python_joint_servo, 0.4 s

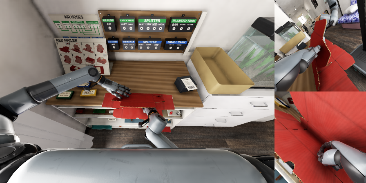R joints -19 25 -48 118 -37 -49 55, 401 -61 794, 26 6 -96, 95 15 26, 0, tips 36 77 95, 30 110 121, 6 40 65, -13 38 59. L joints 38 67 -50 112 106 -60 -59, 469 153 878, -3 -6 -100, 10 99 -7, 29, tips 60 -102 74, 33 -143 96, 6 -153 101, -22 -144 97. Torso joints 679. Base. Head 0 55. Camera 120 0 1423, 57 0 -82, 0 -100 0
right.servo_j([-0.329, 0.435, -0.842, 2.064, -0.639, -0.852, 0.958])
right.gripper.move(0.000)
right.move_thumb(0.036, 0.077, 0.095)
right.move_index(0.030, 0.110, 0.121)
right.move_middle(0.006, 0.040, 0.065)
right.move_ring(-0.013, 0.038, 0.059)
left.servo_j([0.655, 1.173, -0.873, 1.946, 1.853, -1.043, -1.025])
left.gripper.move(0.029)
left.move_thumb(0.060, -0.102, 0.074)
left.move_index(0.033, -0.143, 0.096)
left.move_middle(0.006, -0.153, 0.101)
left.move_ring(-0.022, -0.144, 0.097)
torso.move(0.679)
base.move(0.000, 0.000, 0.000)
head.move(-0.002, 0.961)

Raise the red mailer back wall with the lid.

right.servo_j([-0.309, 0.432, -0.846, 2.048, -0.589, -0.891, 0.930])
right.move_index(0.028, 0.094, 0.125)
right.move_middle(0.006, 0.041, 0.065)
right.move_ring(-0.013, 0.037, 0.060)
left.servo_j([0.754, 1.096, -0.847, 1.801, 1.884, -1.136, -1.026])
left.move_thumb(0.059, -0.103, 0.074)
left.move_index(0.034, -0.143, 0.096)
left.move_middle(0.006, -0.152, 0.102)
